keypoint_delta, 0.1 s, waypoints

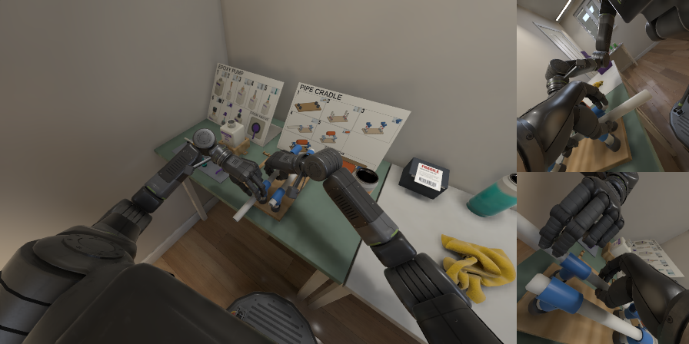R 49 492 420, -8 95 29, -78 -24 58, 14, tips 14 33 123, 22 62 125, 5 63 124, -10 42 56, -22 42 51. L -23 477 329, 43 87 -25, -69 50 52, 32, tips 15 -23 124, 24 -71 125, 6 -71 126, -10 -40 66, -21 -40 59. Base. Head 26 46. Camera 593, -1 75 66, 100 2 0

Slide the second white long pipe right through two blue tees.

R508500512490497508511503492t504529487i499486495m500485493r500501500l501499501 L439478505495503501501499497t500500500i500500500m500501500r500499499l500501500 B500501500 E495499
